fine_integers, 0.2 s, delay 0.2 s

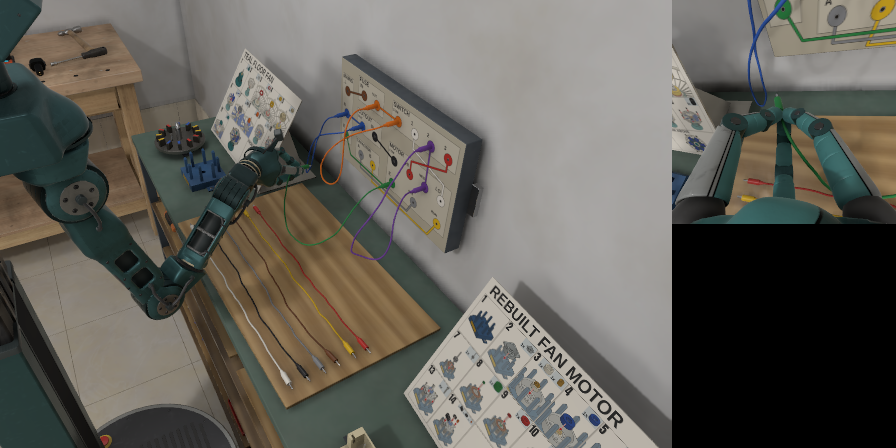R 578 188 1026, 85 24 -47, -11 -79 -60, 0, tips 0 -11 152, 5 3 155, -6 3 155. Base. Camera 121 -834 1766, 38 67 -63, 88 -48 2
57758,18784,102580,-22633,5534,-12191,0,0,-1139,15246,525,303,15531,-604,349,15543,0,0,0

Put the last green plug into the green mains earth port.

60496,19518,106205,-21884,6663,-16038,0,0,-477,15018,-726,-469,14766,726,-411,14775,20,0,2
